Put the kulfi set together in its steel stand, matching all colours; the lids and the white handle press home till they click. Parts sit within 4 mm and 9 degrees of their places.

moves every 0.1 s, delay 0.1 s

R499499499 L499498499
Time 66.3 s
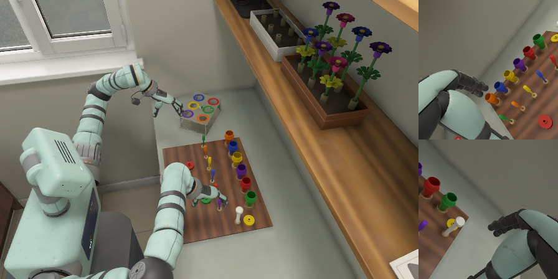C547 R504708374500600500600500508081t513490603i518589604m503590605e472653298 L466686458500600500400500492081t513510603i518411604m503411605e393684491

B499501497
B496505487
B492510475
R497497500 B488515463
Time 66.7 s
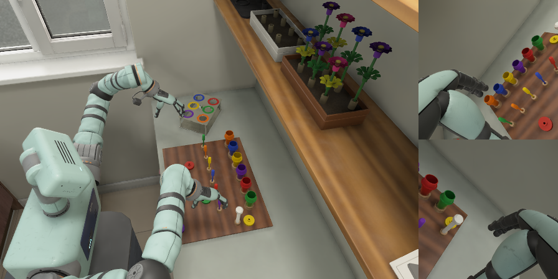C547 R504709372500600500600500505081t513490603i518589604m503590605e470653297 L468686457500600500400500495081t513510603i518411604m503411605e394684491

B485520452
B482524443
L498499500 B480527436
B479529430
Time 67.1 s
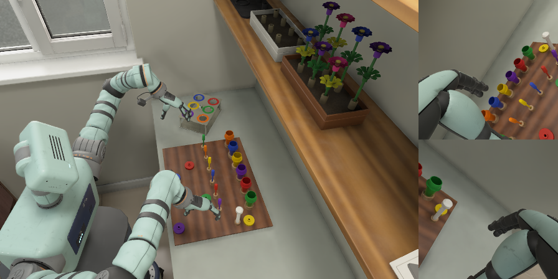C547 R497708363500600500599500490081t513490603i518589604m503590605e455653294 L475686452500600500401500511081t513510603i518411604m503411605e406684497

B478531426
B478531425
B478531425
B478530428
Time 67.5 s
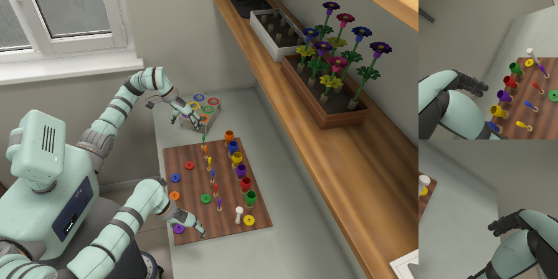C547 R486708351500600500595500467081t513490603i518589604m503590605e429653293 L484686443500600500406500533081t513510603i518411604m503411605e427684501

B480527434
B482524441
B484521449
B487517459
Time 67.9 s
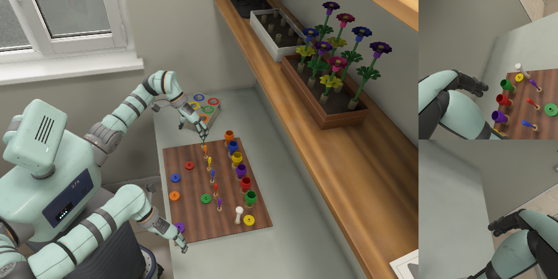C547 R474708342500600500586500450081t513490603i518589604m503590605e406653297 L490686433500600500414500551081t513510603i518411604m503411605e447683501

B491512471
B495506484
hold
hold
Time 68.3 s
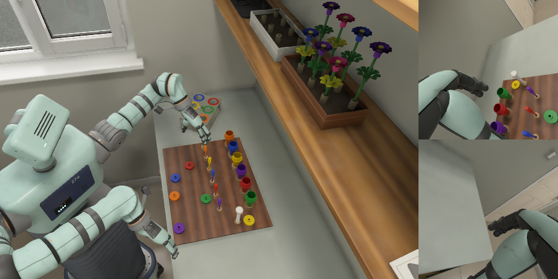C547 R469708340500600500582500443081t513490603i518589604m503590605e396653300 L492686429500600500418500557081t513510603i518411604m503411605e456683500

hold
hold
hold
hold
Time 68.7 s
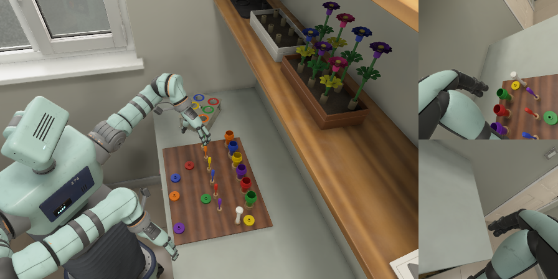C547 R469708339500600500582500443081t513490603i518589604m503590605e396653300 L492686428500600500418500557081t513510603i518411604m503411605e455684500

hold
hold
hold
R498494500e499494503 L498494500e499496501
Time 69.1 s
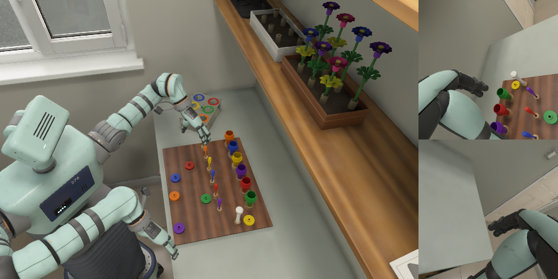C547 R469708340500600500582500443081t513490603i518589604m503590605e396653300 L492686429500600500418500557081t513510603i518411604m503411605e455684500

R498487501e496484507 L497487501e497488502
R497479502e494476509 L496480502e495479503
R496474501499500499500e493473509 L496475501500500499500e494473502
R497475500e494474508 L497475500e495473502
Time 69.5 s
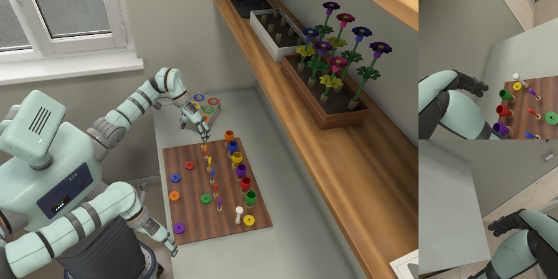C547 R468702340500600499582500443081t513490603i518589604m503590605e394646303 L492679429500600500418500557081t513510603i518411604m503411605e454679501

R499478499e496477507 L498477499e495474502
R500479499e497478506 L499479499e495474502
R499480499e497478506 L500479499e495475503
R499479499e496477506 L499478499e495474502
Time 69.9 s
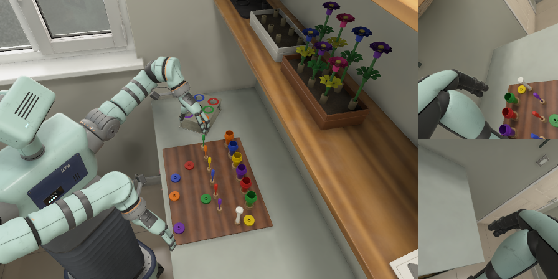C547 R468692340500600499582499443081t513490603i518589604m503590605e392635306 L492670429500600500418500557081t513510603i518411604m503411605e452666501

R499480499501500500500e497479506 L498479500e495476502
R498482499e498481505 L498481500e496478502
R499482499e499481505 L499481499e497478501
R499484499e500481505 L500484499500500500500e497479502
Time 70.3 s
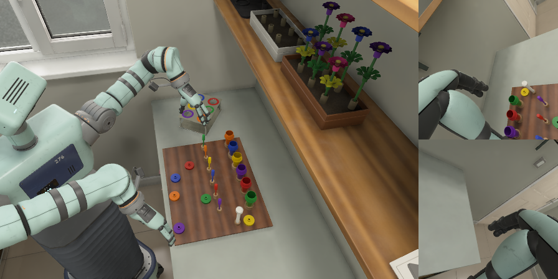C547 R468684340500600500582500443081t513490603i518589604m503590605e390625309 L492661429500600500418500557081t513510603i518411604m503411605e450655502

R499491499e501485504 L500491499e498485502
Le500495501
R499500500
hold
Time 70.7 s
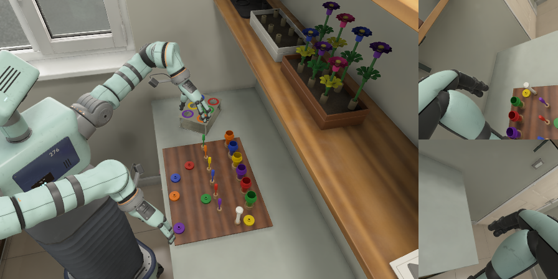C547 R469681340500600500582500443081t513490603i518589604m503590605e390619310 L492658429500600500418500557081t513510603i518411604m503411605e449649503

R499497499500500500500
L497497499500500500500
R497497500 L499498501
L506499507498498498500
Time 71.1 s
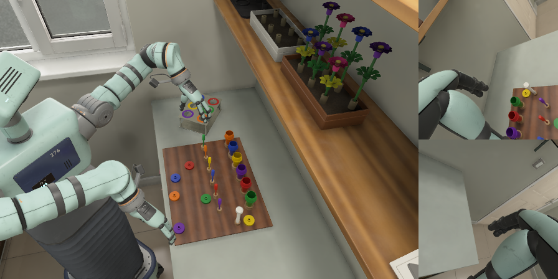C547 R469681340500600500582500443081t513490603i518589604m503590605e390619310 L492658429500600500418500557081t513510603i518411604m503411605e449649503

L518502517496494496500
L532508530495490494500
L542517543494486492500
L547528555494481492500e498559505
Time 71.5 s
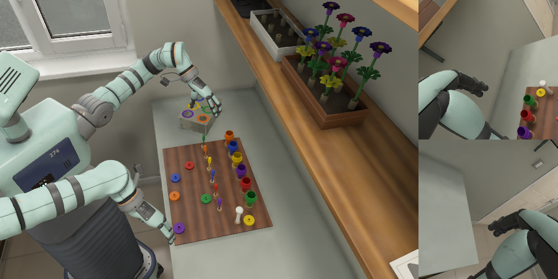C547 R469681340500600500582500443081t513490603i518589604m503590605e390619310 L504661438507600494412509547081t513510603i518411604m503410605e450658505

L546542564496477495500e497567499
L539557568498475498500e492573493
L528571567501474502500e488571487
L514578561503475506500e484565483
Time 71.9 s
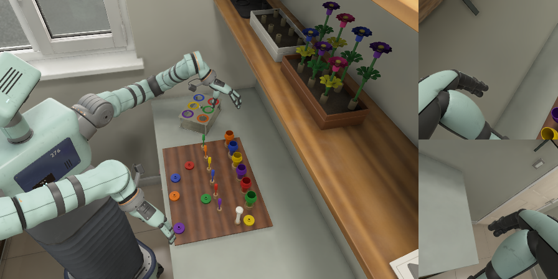C547 R469681340500600500582500443081t513490603i518589604m503590605e390619310 L523683466514599491402515514081t513510603i518411604m503410605e448687505

L502578551504478508500e483557480
L494569538504482509500e484546479
L490553525504487508500e487532482
L491533514504492505500e492519488
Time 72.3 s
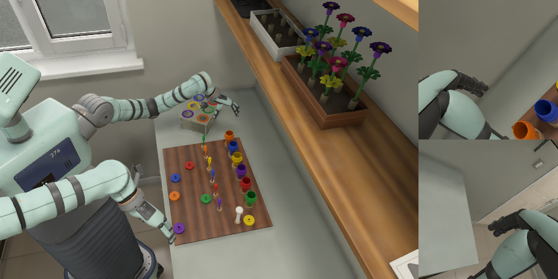C547 R469681340500600500582500443081t513490603i518589604m503590605e389619310 L524715486503600497401503485081t513510603i518411604m503410605e441712497

L495513505
L498502501501499501500
hold
hold
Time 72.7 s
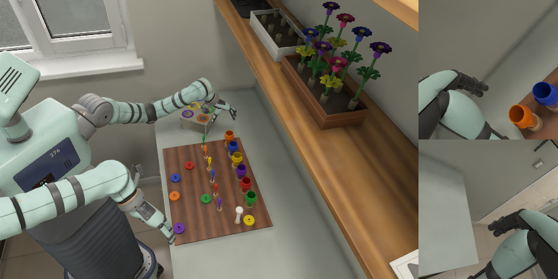C547 R469681340500600500582500443081t513490603i518589604m503590605e390619310 L523722489500600500402500481081t513510603i518411604m503410605e438717494

hold
hold
L497496499
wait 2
L498497500
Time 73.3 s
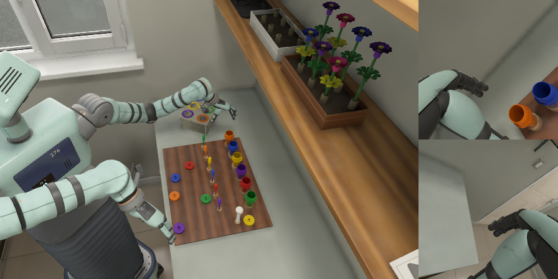C547 R469681340500600500582500443081t513490603i518589604m503590605e390619310 L523721488500600500402500480081t513510603i518411604m503410605e438716494

hold
hold
L505507501500501500500t500496501i500504501m500504500
L511518503m500505500
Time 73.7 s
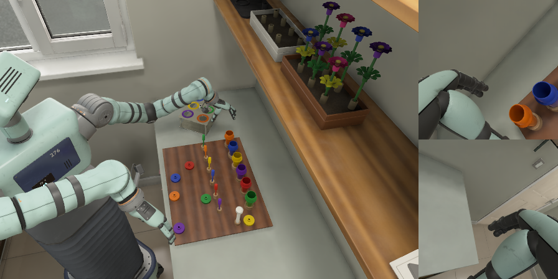C547 R469681340500600500582500443081t513490603i518589604m503590605e390619310 L523722489500600500402500481081t513510603i518411604m503411605e438716494

L515528505500502500500t500496501i500505501m500505500
L517533505500503499500t500494500i500505500m500505500
L512530504t500494501i500503501m500501500
L506523502t500478502i500513502m500507501
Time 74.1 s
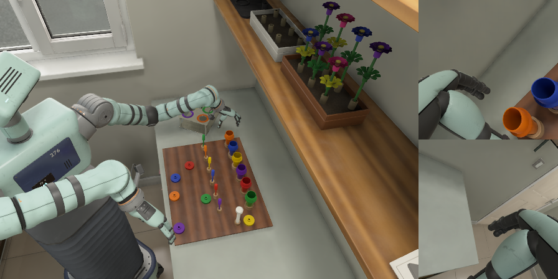C547 R469681340500600500582500443081t513490603i518589604m503590605e390619310 L530735491500600500401500484073t513504605i518418606m504417605e439718492

L501511500t500496500i500502500m500502500
Lt500484500i500511500m500507500
L498498499t500510498i500493498m500499499
Li500495499
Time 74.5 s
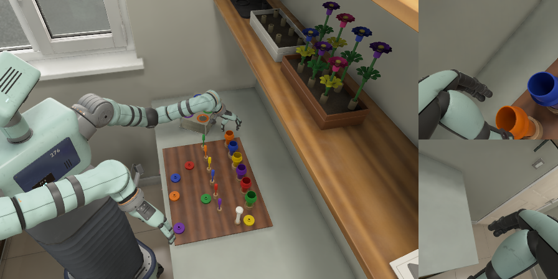C547 R469681340500600500582500443081t513490603i518589604m503590605e389619310 L531740491500600500401500484053t513490606i518427606m504422605e439720490

L499500500t500505499i500497499m500503500
L499509500t500498499i500506499m500505500
L499518499i500504500m500505500
L499518499t500495500i500505500m500505500
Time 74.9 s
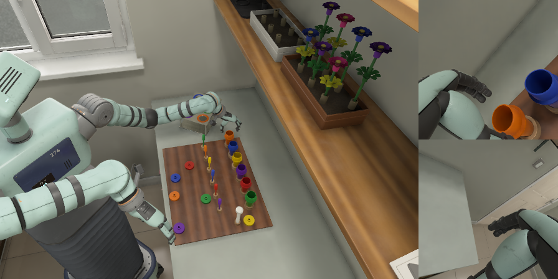C547 R469681340500600500582500443081t513490603i518589604m503590605e390619310 L531743491500600500401500484058t513496604i518425605m504424605e438720490

L498513500t500499500i500501500m500502500
L498506500t500488500i500508500m500504500
Lt500498500i500502500m500502500
Lt500489500i500507500m500504500
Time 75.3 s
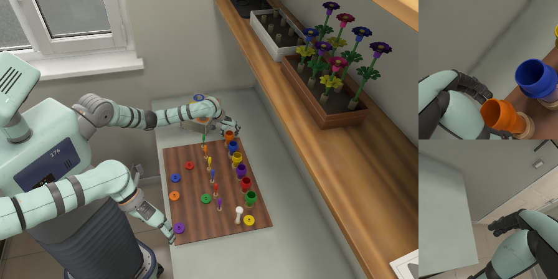C547 R469681340500600500582500443081t513490603i518589604m503590605e390619310 L531749491500600500401500484048t513489604i518430605m504428605e437722489

Lt500503500i500499500m500501500
Lt500499500i500502500m500502500
Lt500497500i500506500m500507500
L499499500t500493500i500511500m500512500
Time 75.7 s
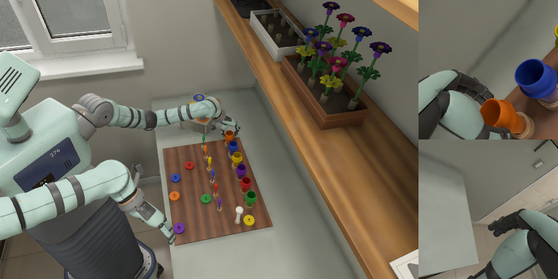C547 R469681340500600500582500443081t513490603i518589604m503590605e390619310 L531749491500600500401500484044t513488605i518432605m504431605e437722489

Lt500496500i500505500m500511500
Lt500501500i500501500m500505500
Lt500497499i500503499m500499499
L498496500t500491498i500506499m500500499
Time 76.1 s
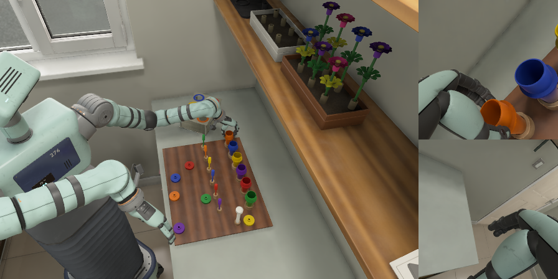C547 R469681340500600500582500443081t513490603i518589604m503590605e390619310 L532749491500600500401500484035t513486605i518438606m504440606e437722489

L498486500t501486497i500508498m500501499
L498474500m500503499
L493467505499498500500t501489498i500509498m500504499
L485466512499496500500
